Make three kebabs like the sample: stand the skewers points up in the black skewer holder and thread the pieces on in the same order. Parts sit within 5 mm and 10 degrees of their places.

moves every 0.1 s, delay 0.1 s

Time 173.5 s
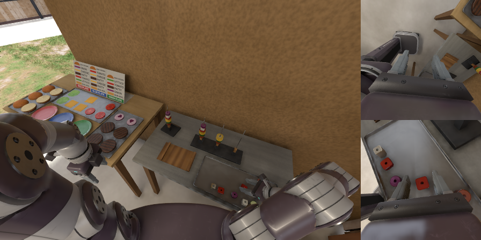C547 R590718323453572551573500568058e610607289 L423634305500600500509500600060e452533261

R501492501501518500500
R501494501500519500500
R501495501500519500500
R501495501501519500500
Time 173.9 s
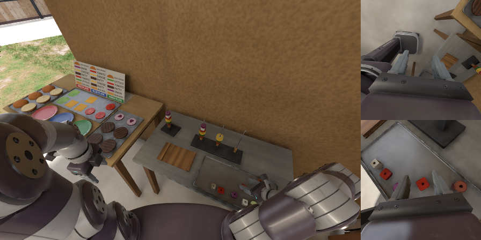C547 R591714323467572561588500547058e608603286 L423634305500600500509500600060e452533261

R501495500501519500500
R501495499500515500500
R500496500500511500500
R500498500500506500500
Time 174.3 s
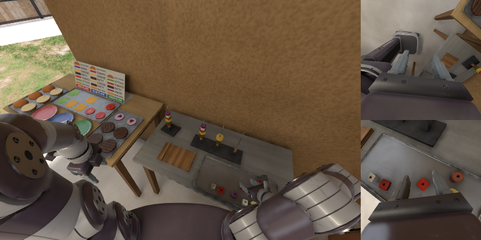C547 R592712323484572567597500523058e604601285 L423634305500600500509500600060e452533261

hold
hold
hold
hold
R499506500501502500500
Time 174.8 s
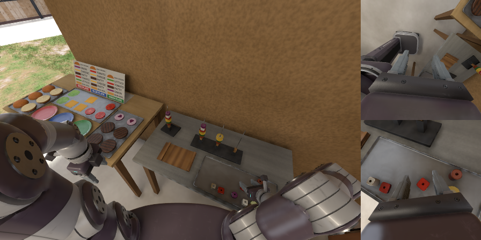C547 R592712323488572568598500518058e603601285 L423634305500600500509500600060e452533261

R499514500501504500500
R499522499500504500500
R500525499e505526505
R499520500500501500500e504521503 Le501502498
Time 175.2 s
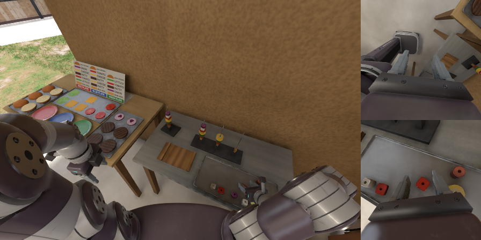C547 R592718323490572569599500513058e603607285 L423634305500600500509500600060e452533261

R499511500500501500500
R499505499
hold
hold
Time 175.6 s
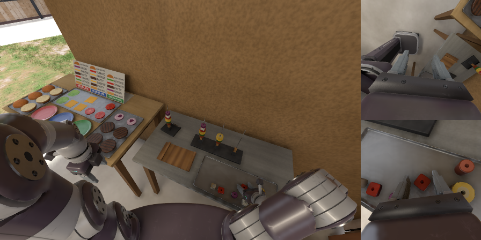C547 R591723323491572569599500512058e604613286 L423634305500600500509500600060e452533261

R500499500500500500482
hold
hold
hold
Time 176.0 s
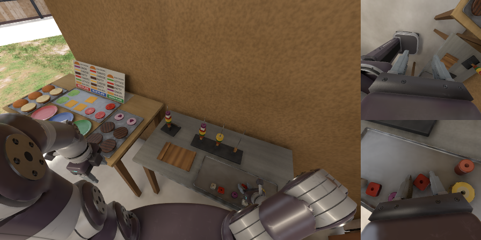C547 R592723323491572569599500512044e604613286 L423634305500600500509500600060e452533261

hold
R499495499500500500496
R499489500
R498479503
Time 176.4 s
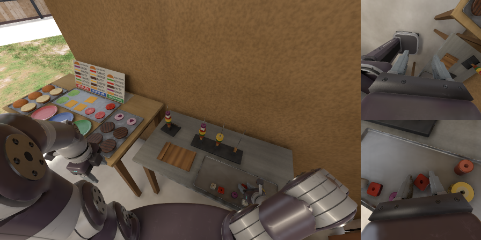C547 R591722323491572569599500512043e604612286 L423634305500600500509500600060e452533261

R496470507500499500500
R492464514501498500500
R489462521501497500500
R486461528501496500500
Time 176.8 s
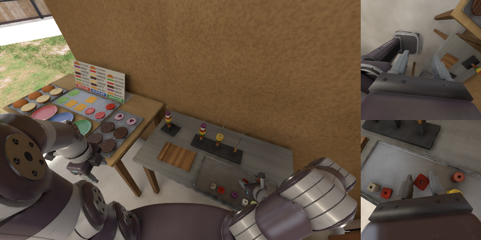C547 R590709327491572569599500514042e601601289 L423634305500600500509500600060e452533261

R484462532501495501500
R484463533500495501500
R484462534500495500500
R483462533501495500500
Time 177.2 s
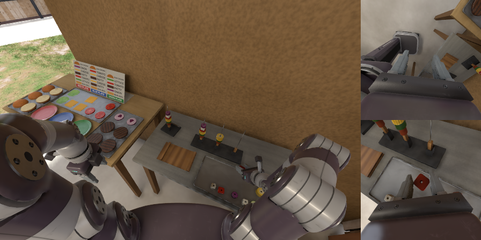C547 R584694341487572568598500520042e591584297 L423634305500600500509500600060e452533261

R484463532501495501500
R484463532501495501500
R484462532501495501500
R484462533500495500500
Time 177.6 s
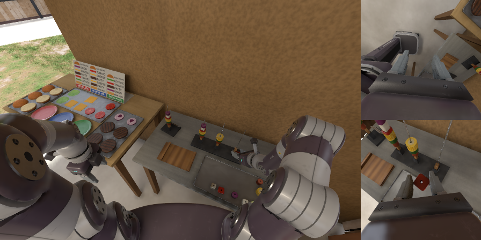C547 R576676356481572567596500527042e577568301 L423634305500600500509500600060e452533261

R485463532500496500500
R485463532501496501500
R485464532501496501500
R487470529500497500500
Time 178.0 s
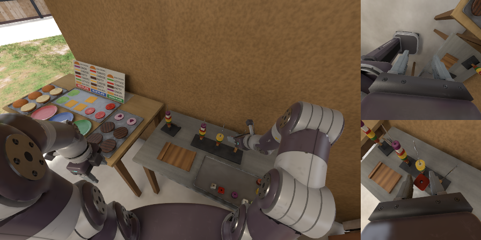C547 R571662369478572566595500532042e571560302 L423634305500600500509500600060e452533261

R489476525500498500500
R493483518
R496489511
R498495504
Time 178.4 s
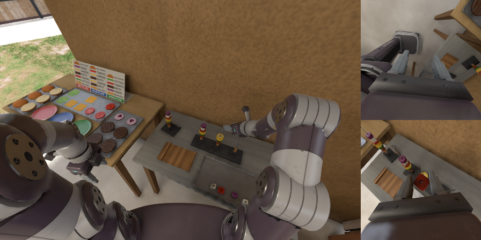C547 R567654379476572565594500534042e566555303 L423634305500600500509500600060e452533260

hold
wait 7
R501500498
hold
hold
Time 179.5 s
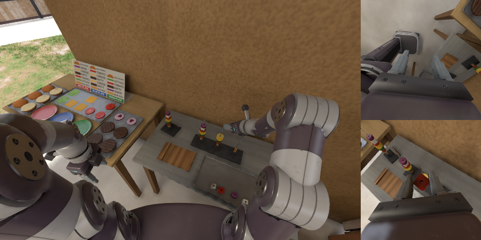C547 R567653380476572565594500534042e566555303 L423634305500600500509500600060e452533261

hold
R497499505
R495498512
R493498521
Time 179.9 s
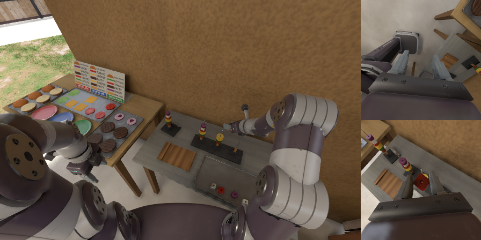C547 R566653381476572565594500534042e566556304 L423634305500600500509500600060e452533261

R492499525
R493501520
R496504510
R499507503
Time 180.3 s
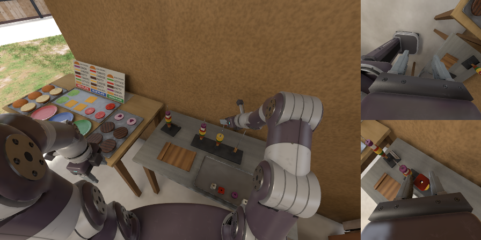C547 R563654390476572565594500534042e564558309 L423634305500600500509500600060e452533260

R500513500
R501526499
R501539500
R500548500
